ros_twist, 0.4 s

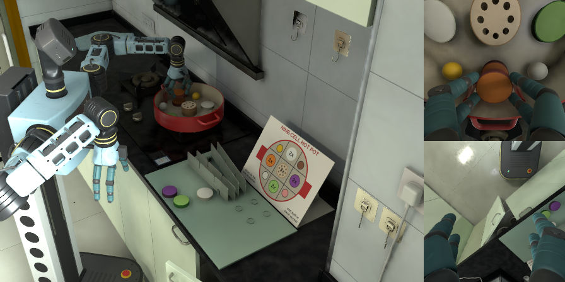R 329 -291 339, 0 0 -100, 0 100 0, 112, tips 19 -66 131, 19 66 131, -19 66 131, -19 -66 131. L 302 578 133, -3 4 -100, -75 -67 0, 44, tips 19 30 131, 19 -30 131, -19 -30 131, -19 30 131. Base. Camera 784 -1273 1213, -14 80 -58, 98 18 0

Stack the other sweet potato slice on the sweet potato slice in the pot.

right_twist: {linear: {x: 0.000, y: 0.000, z: 0.000}, angular: {x: 0.00, y: 0.00, z: 0.00}}
right_gripper: {position: 0.112}
right_thumb: {thumb_x: 0.000, thumb_y: 0.000, thumb_z: 0.000}
right_index: {index_x: 0.000, index_y: 0.000, index_z: 0.000}
right_middle: {middle_x: 0.000, middle_y: 0.000, middle_z: 0.000}
right_ring: {ring_x: 0.000, ring_y: 0.000, ring_z: 0.000}
left_twist: {linear: {x: 0.002, y: -0.002, z: -0.062}, angular: {x: 0.00, y: 0.00, z: 0.00}}
left_gripper: {position: 0.029}
left_thumb: {thumb_x: 0.000, thumb_y: 0.000, thumb_z: 0.000}
left_index: {index_x: 0.000, index_y: 0.000, index_z: 0.000}
left_middle: {middle_x: 0.000, middle_y: -0.004, middle_z: 0.000}
left_ring: {ring_x: 0.000, ring_y: 0.000, ring_z: 0.000}
cmd_vel: {linear: {x: 0.000, y: 0.000}, angular: {z: 0.000}}
